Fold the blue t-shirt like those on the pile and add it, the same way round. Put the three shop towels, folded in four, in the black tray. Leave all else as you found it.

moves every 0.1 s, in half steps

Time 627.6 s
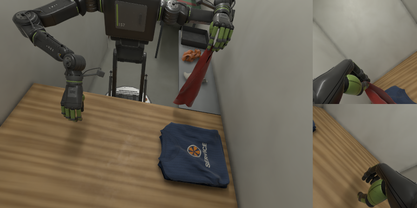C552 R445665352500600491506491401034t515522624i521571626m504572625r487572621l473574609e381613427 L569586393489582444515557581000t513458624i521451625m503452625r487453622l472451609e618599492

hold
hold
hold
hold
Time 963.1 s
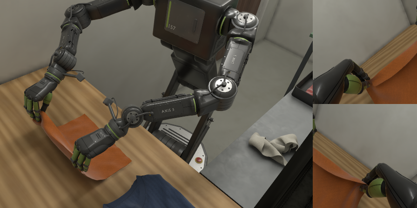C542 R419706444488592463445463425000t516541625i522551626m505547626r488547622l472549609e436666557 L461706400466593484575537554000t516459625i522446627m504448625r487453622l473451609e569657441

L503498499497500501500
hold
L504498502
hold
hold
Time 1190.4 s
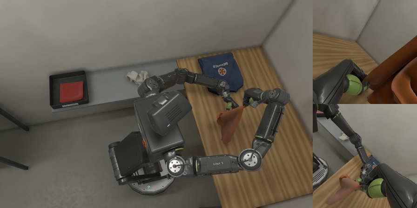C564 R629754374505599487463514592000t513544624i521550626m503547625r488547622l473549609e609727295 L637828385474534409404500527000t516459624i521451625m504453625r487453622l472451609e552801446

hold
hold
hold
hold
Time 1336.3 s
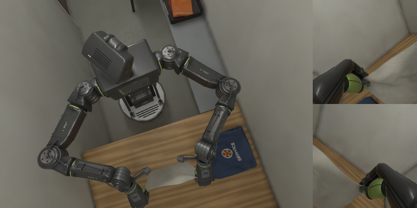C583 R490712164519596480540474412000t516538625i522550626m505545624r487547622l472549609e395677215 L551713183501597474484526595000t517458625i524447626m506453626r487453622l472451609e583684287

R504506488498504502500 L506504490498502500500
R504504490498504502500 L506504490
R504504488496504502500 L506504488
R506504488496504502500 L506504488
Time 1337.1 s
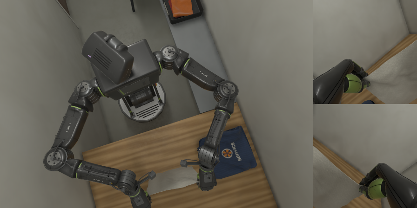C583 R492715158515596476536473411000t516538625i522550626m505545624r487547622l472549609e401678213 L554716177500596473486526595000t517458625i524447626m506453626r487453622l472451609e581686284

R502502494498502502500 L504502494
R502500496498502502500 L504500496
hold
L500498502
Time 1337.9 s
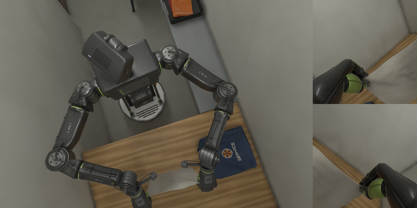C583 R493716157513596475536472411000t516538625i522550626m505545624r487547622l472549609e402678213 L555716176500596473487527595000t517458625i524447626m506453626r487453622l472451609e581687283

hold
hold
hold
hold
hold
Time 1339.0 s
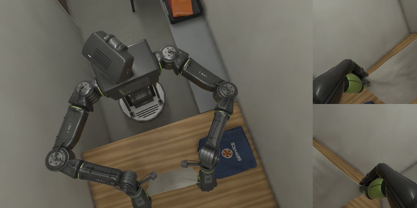C583 R492716157513596475536472411000t516538625i522550626m505545624r487547622l472549609e402678213 L555717176500596473487527595000t517458625i524447626m506453626r487453622l472451609e581687284

R498512506498502500500 L500516508e504504504
R498514508 L500520510498500500500
R498516512498500502500 L500520512496500500500
R496518514498500502500e498502500 L498524514
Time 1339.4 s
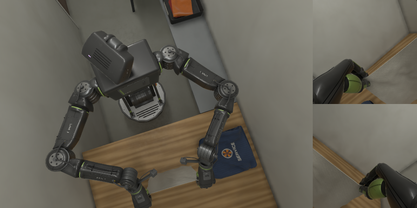C583 R492720159512596474535471411000t516538625i522550626m505545624r487547622l472549609e402679212 L555722178500596471487529595000t517458625i524447626m506453626r487453622l472451609e583689286

R494518518496500502500 L496522518498498500500
R494516522496500502500 L494520522
R494516524496500504500 L492516524498500500500
R492516526 L492514526
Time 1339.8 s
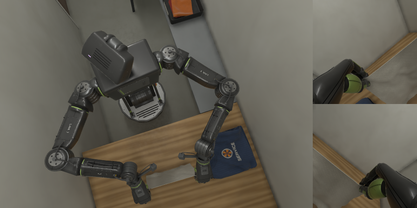C583 R491724163510595471536470412000t516538625i522550626m505545624r487547622l472549609e400680213 L554726182500595469487530594000t517458625i524447626m506453626r487453622l472451609e585691289

R492516528498500504500 L492514528
R492516528498500504500 L492516528
R492514528 L490516528
R492514526 L492514528
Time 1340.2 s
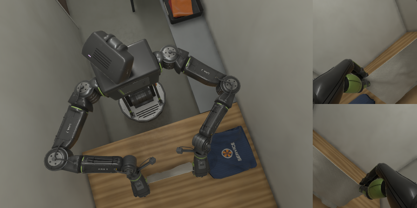C583 R489728169509595471536469412000t516538625i522550626m505545624r487547622l472549609e399681213 L552730188500595469487531594000t517458625i524447626m506453626r487453622l472451609e588694292

R492514526 L492512526
R492514526 L492514526
R492514526e496500502 L492514526e510504512
R492514526 L490514528e506502512
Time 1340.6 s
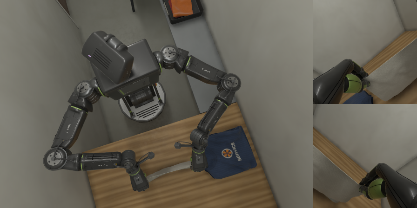C583 R488732174509595471536470412000t516538625i522550626m505545624r487547622l472549609e397682213 L550733193500595469487530594000t517458625i524447626m506453626r487453622l472451609e589695296

R492512528498500500500 L490512528
R490512528 L490512528
R490514526 L492512526
R492514526 L492514526
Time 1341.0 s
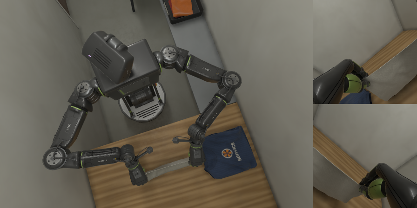C583 R486735179509595470536469412000t516538625i522550626m505545624r487547622l472549609e396683213 L549736198500595469487531594000t517458625i524447626m506453626r487453622l472451609e591696299

R492514526 L492516526
R492514526 L492514526
R492514526 L492514524
R492514526 L490514524
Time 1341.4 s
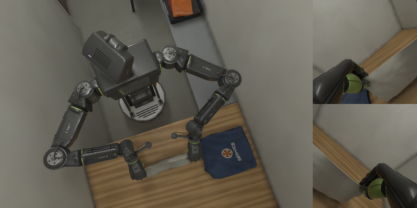C583 R485738184509595470536469412000t516538625i522550626m505545624r487547622l472549609e395685213 L547739203500595469487531594000t517458625i524447626m506453626r487453622l472451609e592699302

R492516524 L490516524
R492516524e500504498 L492516524
R492516524e502504498 L494516524
R494516526e504504498 L492516524
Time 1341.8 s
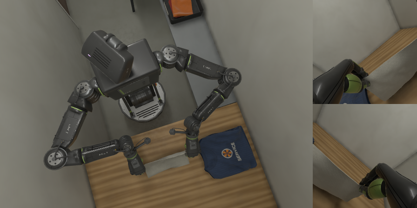C583 R483742189509595470536469412000t516538625i522550626m505545624r487547622l472549609e395686213 L546744208500595469487530594000t517458625i524447626m506453626r487453622l472451609e593700304

R492518526 L492518524
R492514524 L492516524
R492516524 L492514524
R492518524 L492514522
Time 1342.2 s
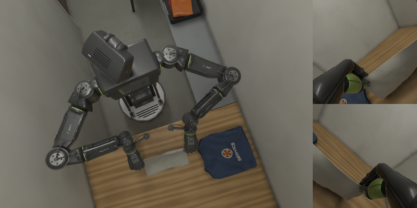C583 R482745194509595470536469412000t516538625i522550626m505545624r487547622l472549609e395688212 L544747213500595469487530594000t517458625i524447626m506453626r487453622l472451609e594703307

R492518524 L492516522
R494516524 L492518524
R494516524 L492518524
R492518524 L492518524
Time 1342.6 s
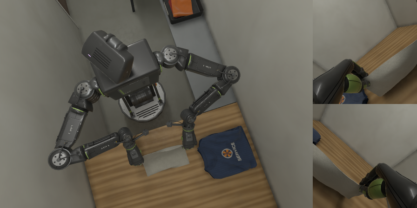C583 R480750199509595470536469412000t516538625i522550626m505545624r487547622l472549609e396691212 L543752218500595469487530594000t517458625i524447626m506453626r487453622l472451609e595706309

R492518524 L492516522
R492518524 L492516522e502504508
R492518522500500502500 L492518522
R492518522502500502500e510508498 L492516522
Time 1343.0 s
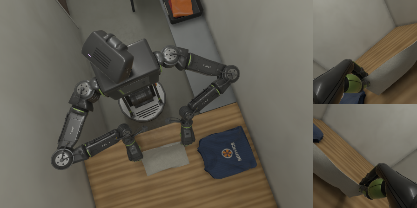C583 R479754204508595471537470412000t516538625i522550626m505545624r487547622l472549609e397694211 L541756222500595469487531594000t517458625i524447626m506453626r487453622l472451609e595707311

R494518524e508506496 L492518524502500500500
R494516524502500500500e510510498 L492518524
R492518524e510510498 L492518522502500500500
R492518522502500502500e508516498 L492516522
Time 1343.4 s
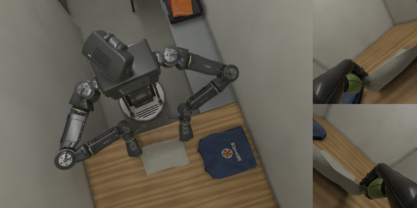C583 R477759209508596472537471412000t516538625i522550626m505545624r487547622l472549609e399696211 L540760227500596471487529595000t517458625i524447626m506453626r487453622l472451609e595709313

R492518522e508516498 L492518522502500500500
R492518522502500500500 L492518522504500500500
R492518522502500500500 L492518522
R494520522 L492518522502500500500
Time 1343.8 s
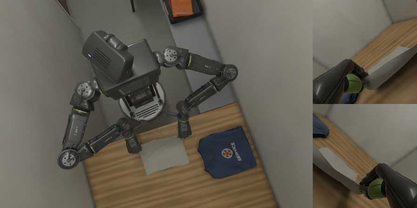C583 R476763213507596473537473411000t516538625i522550626m505545624r487547622l472549609e400700210 L538764232500596472486527595000t517458625i524447626m506453626r487453622l472451609e595712315

R494518520502500502500 L492516520
R494514518 L494514518502500500500
R494512516 L494512514
R496508512 L496508510
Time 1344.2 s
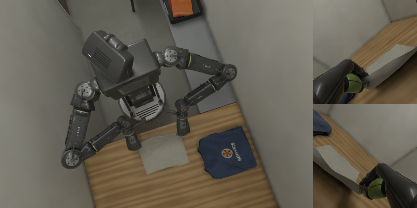C583 R475767217507596474537474411000t516538625i522550626m505545624r487547622l472549609e402703210 L537768235500596473486526596000t517458625i524447626m506453626r487453622l472451609e595714316

R496504506 L496504508
L498500504
hold
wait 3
L498496500
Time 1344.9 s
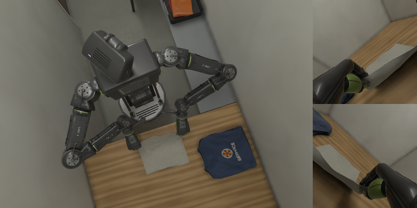C583 R475767217507596474537474411000t516538625i522550626m505545624r487547622l472549609e402704210 L537768235500596473486526596000t517458625i524447626m506453626r487453622l472451609e595714317

R498498500
hold
hold
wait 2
R500498496504500500500 L500498496502502502500
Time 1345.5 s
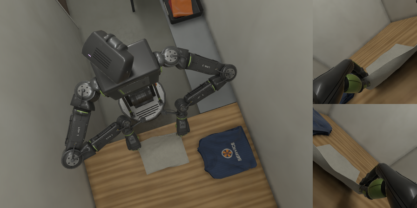C583 R474767217507596474537474411000t516538625i522550626m505545624r487547622l472549609e401704210 L537768235500596473486526596000t517458625i524447626m506453626r487453622l472451609e595714316

R502498488506500502500 L502498488506502502500
R504496482506500504500 L506498480508500500500
R504498478508502504500e492480502 L506498478510500500500e498480474
R506498474510502502500e490478502 L506496474512500502500e496482472
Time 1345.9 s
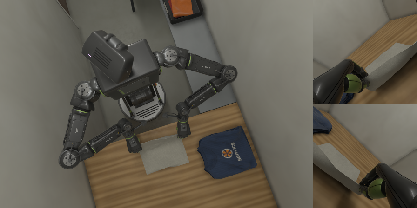C583 R475767213504598479537479409000t516538625i522550626m505545624r487547622l472549609e400701210 L538768231499598479487521597000t517458625i524447626m506453626r487453622l472451609e595712313

R506496470512500502500 L508496470512500502500e496482472
R506496470512500504500 L508498470512500502500
R506496470512500504500 L510496472512500500500
R508498472512500504500 L508496472512502500500
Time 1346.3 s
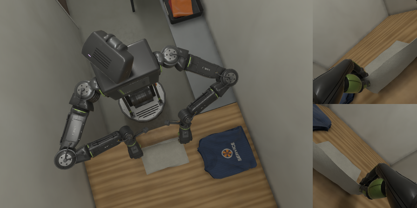C583 R477767208502599487537487408000t516538625i522550626m505545624r487547622l472549609e398697211 L540768226498599487487512598000t517458625i524447626m506453626r487453622l472451609e594708307

R508498472512500504500 L508496470512502502500
R508498472512500504500 L508498470512500502500
R508498472510500504500 L510500472510500500500
R508500472508500504500 L510500472510500500500
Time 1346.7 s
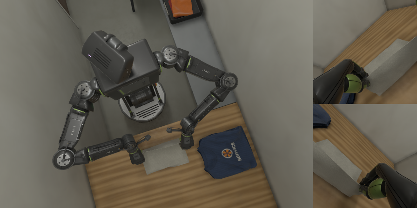C583 R479767200498600497537498407000t516538625i522550626m505545624r487547622l472549609e398696211 L542768219497600497488502599000t517457625i524447626m506453626r487453622l472451609e592706301

R508504472508500504500 L508502472508500502500
R508506472508500504500e512496498 L508504472508500502500
R508508474508500502500e514494496 L508506472508500500500e488494472
R508508474508500502500 L508508474508500500500
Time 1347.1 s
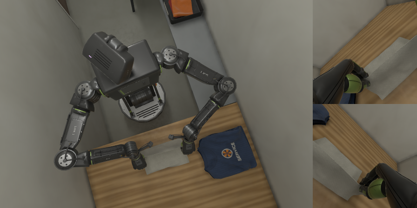C583 R481769194495600504537505407000t516538625i522550626m505545624r487547622l472549609e400695211 L544770213496600504488495599000t517457625i524447626m506453626r487453622l472451609e589706295

R508508472508500502500 L510508472508500500500
R506516474508500504500 L508518476510500502500
R508512474508500504500 L508512474508500502500
R508512476508500504500 L508510476508500500500
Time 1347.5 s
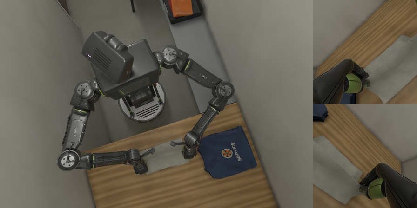C583 R482772188493599510537512408000t516539625i522550626m505545624r487547622l472549609e403695210 L546773206495599511488488599000t517457625i524447626m506453626r487453622l472451609e586706290

R508512476508500502500 L508510476508500500500
R506512476506500502500 L508512476508500500500
R506514476506500500500 L506514476506500500500
R506516478506500498500 L506514478504500500500
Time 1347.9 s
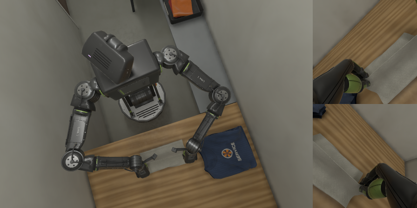C583 R484775183491598515537518409000t516539625i522550626m505545624r487547622l472549609e406697209 L547776201494598517489482598000t517457625i524447626m506453626r487453622l472451609e582707284

R506516478506500498500 L506514480504500502500
R506518480506500500500 L506516480506500502500
R504518480506500500500 L506518480506500500500
R504520480506500498500 L508520480506500500500
